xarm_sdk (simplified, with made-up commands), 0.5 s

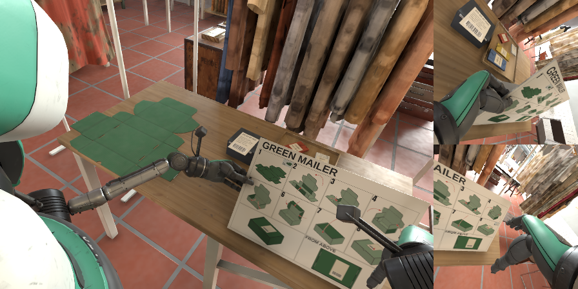R 480 -330 265, 20 -5 -98, 96 -19 20, 96, tips 15 -12 123, 21 106 124, 4 106 125, -13 107 122, -28 104 102. L 544 17 148, 21 -97 -10, -84 -23 49, 0, tips 15 -36 125, 21 -49 125, 4 -52 123, -13 -49 122, -28 -50 110. Base. Camera 86 -201 714, 59 46 -66, 66 -75 7
right.set_servo_cartesian([479.9, -330.1, 264.9, 168.3, 0.4, 78.9])
right.set_gripper_position(850)
right.move_thumb(15.0, -12.1, 123.0)
right.move_index(21.1, 105.7, 124.2)
right.move_middle(4.0, 106.4, 125.3)
right.move_ring(-12.5, 106.8, 121.6)
right.move_little(-28.2, 104.5, 102.2)
left.set_servo_cartesian([543.8, 16.5, 148.3, 101.6, -59.9, 1.9])
left.set_gripper_position(0)
left.move_thumb(15.4, -35.9, 124.5)
left.move_index(20.7, -48.6, 124.9)
left.move_middle(4.2, -51.9, 123.4)
left.move_ring(-12.9, -49.3, 121.8)
left.move_little(-27.8, -50.2, 109.6)
base.move(0.0, 0.0, 0.0)

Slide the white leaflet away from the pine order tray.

right.set_servo_cartesian([480.3, -330.7, 264.8, 168.3, 0.4, 78.9])
right.move_thumb(14.9, -12.0, 123.1)
right.move_index(21.1, 105.6, 124.3)
right.move_middle(3.9, 106.3, 125.3)
right.move_ring(-12.6, 106.7, 121.6)
right.move_little(-28.2, 104.3, 102.2)
left.set_servo_cartesian([551.3, -24.9, 146.9, 102.1, -59.7, -2.2])
left.move_thumb(16.3, -51.7, 118.8)
left.move_index(19.9, -44.0, 122.1)
left.move_middle(4.1, -51.7, 123.3)
left.move_ring(-12.3, -46.5, 120.4)
left.move_little(-27.6, -50.0, 109.5)
